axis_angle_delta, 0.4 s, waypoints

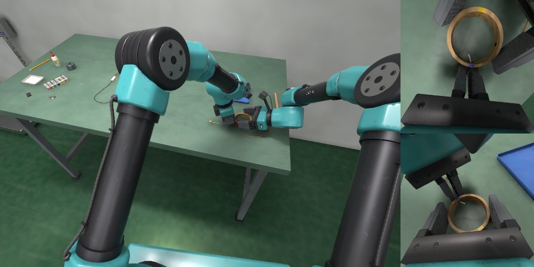R 665 -106 886, 29 87 -39, 95 -32 0, 74. L 655 -45 873, 2 -30 -96, -98 -20 4, 9. Camera 46 9 1497, 64 8 -77, 12 -99 0

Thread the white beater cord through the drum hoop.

right position: 0.0 0.0 0.0; gripper: 6.8
left position: 0.1 0.1 0.9; rotation: 0.40 0.65 -0.65 6.2; gripper: 0.9
